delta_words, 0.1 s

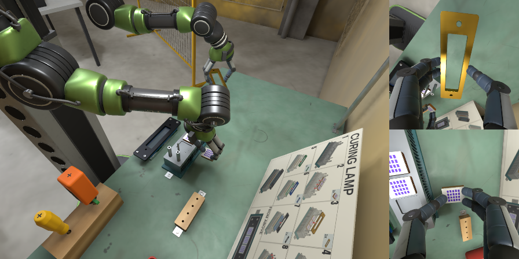R 47 528 383, 26 97 1, 79 -21 -57, 27, tips 0 -22 144, 12 22 146, -12 22 146. L 96 460 687, -2 100 0, 99 2 16, 44, tips 0 31 145, 12 -31 146, -12 -31 146. Base. Camera 622, 0 74 67, 100 -1 0

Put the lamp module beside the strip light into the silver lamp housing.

R left 5 up 10 away 3 tipnear 8 ccw 27 tipright 3 close 15t500513495i500488496m500488496 L up 1 close 15t500483495i500515496m500515496 B500500500
